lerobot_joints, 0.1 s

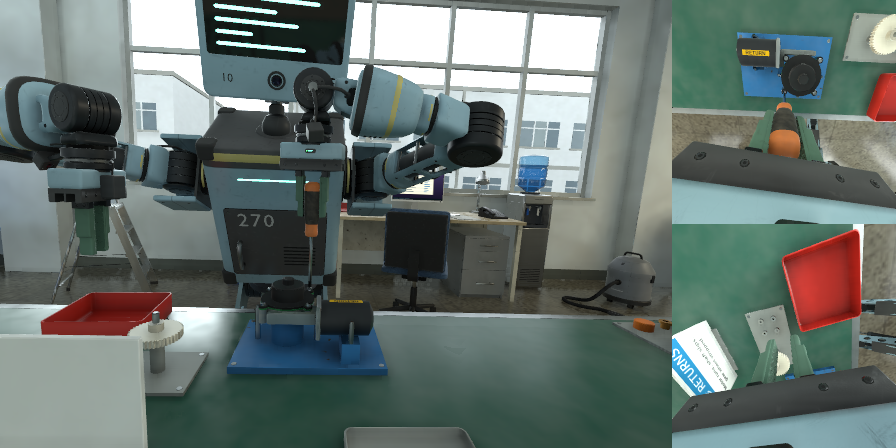R joints 137 55 -95 118 -77 94 -26, 441 -249 189, 1 0 -100, -100 2 -1, 19. L joints 137 31 -79 121 113 -99 -98, 366 97 249, -1 1 -100, -19 -98 0, 29. Torso joints 373. Base. Camera 995 107 318, -99 6 -15, 5 100 4
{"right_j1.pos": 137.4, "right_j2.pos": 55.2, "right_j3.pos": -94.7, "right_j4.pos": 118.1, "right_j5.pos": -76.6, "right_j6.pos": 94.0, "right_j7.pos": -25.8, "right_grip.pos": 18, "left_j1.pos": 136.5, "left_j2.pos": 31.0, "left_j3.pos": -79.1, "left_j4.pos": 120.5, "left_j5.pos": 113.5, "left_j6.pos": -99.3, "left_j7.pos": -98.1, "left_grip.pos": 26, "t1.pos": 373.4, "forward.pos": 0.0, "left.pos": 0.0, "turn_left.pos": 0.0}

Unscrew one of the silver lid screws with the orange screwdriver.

{"right_j1.pos": 137.2, "right_j2.pos": 55.2, "right_j3.pos": -94.9, "right_j4.pos": 118.1, "right_j5.pos": -76.8, "right_j6.pos": 93.8, "right_j7.pos": -25.8, "right_grip.pos": 18, "left_j1.pos": 139.6, "left_j2.pos": 31.8, "left_j3.pos": -82.7, "left_j4.pos": 120.9, "left_j5.pos": 114.1, "left_j6.pos": -96.4, "left_j7.pos": -70.6, "left_grip.pos": 0, "t1.pos": 374.5, "forward.pos": 0.0, "left.pos": 0.2, "turn_left.pos": 0.0}
